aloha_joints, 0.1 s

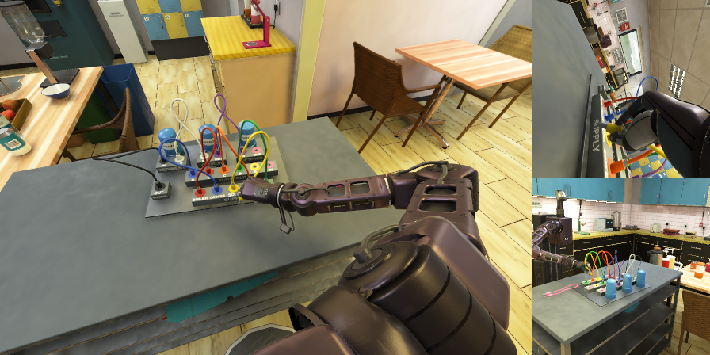R joints 17 74 -54 121 -41 -18 76, 457 -210 77, 66 5 -75, 52 70 50, 2, tips 12 29 104, 14 49 106, 6 38 53, -9 36 47, -18 35 43. Torso joints 725. Base. Head -36 49. Camera 114 -49 583, 54 -38 -75, -58 -81 0
[0.298, 1.286, -0.945, 2.107, -0.722, -0.313, 1.330, 0.03, 0.012, 0.029, 0.104, 0.014, 0.049, 0.106, 0.006, 0.038, 0.053, -0.009, 0.036, 0.047, -0.018, 0.035, 0.043, 0.725, 0.000, 0.000, 0.000, -0.621, 0.851]

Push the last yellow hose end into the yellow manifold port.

[0.473, 1.429, -1.058, 2.126, -0.529, -0.135, 1.194, 0.00, 0.016, 0.055, 0.091, 0.018, 0.023, 0.092, 0.006, 0.038, 0.053, -0.009, 0.036, 0.047, -0.018, 0.035, 0.043, 0.725, 0.000, 0.000, 0.000, -0.622, 0.851]
